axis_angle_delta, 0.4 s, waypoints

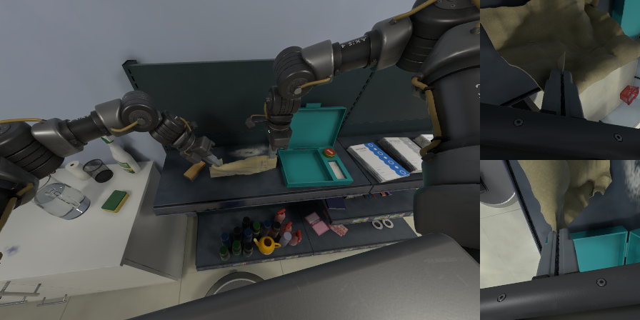R 491 -217 156, 0 0 -100, 99 -11 0, 2. L 517 -16 128, -6 -58 -81, -42 -72 55, 2. Base. Head -13 49. Camera 127 -17 578, 65 -14 -75, -22 -98 0

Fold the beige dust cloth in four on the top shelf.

right position: -4.5 0.5 -4.0; rotation: 0.28 0.92 -0.28 0.2; gripper: 0.0
left position: -5.0 0.6 -4.0; rotation: 0.84 -0.32 -0.43 3.4; gripper: 0.0
base: 0.0 0.0 0.0
